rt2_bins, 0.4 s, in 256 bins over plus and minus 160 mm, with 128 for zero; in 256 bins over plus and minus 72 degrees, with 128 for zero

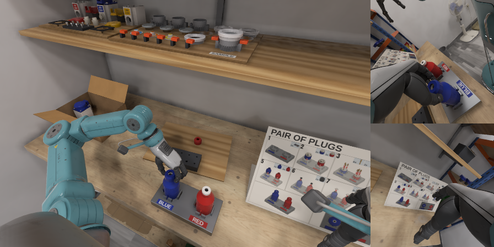R 491 -75 342, 9 12 -99, 99 6 10, 96, tips 15 -12 123, 21 106 124, 4 106 125. L 350 287 145, 0 1 -100, -50 87 0, 35, tips 15 -21 125, 22 -72 126, 4 -70 125. Base. Camera 202 -31 668, 42 64 -65, 84 -55 0

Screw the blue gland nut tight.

0 128 128 128 128 128 128 0 128 128 128 128 128 128 128 128 128 127 129 128 128 128 56 204 128 123 127 127 134 126 128 129 128 128 128 128
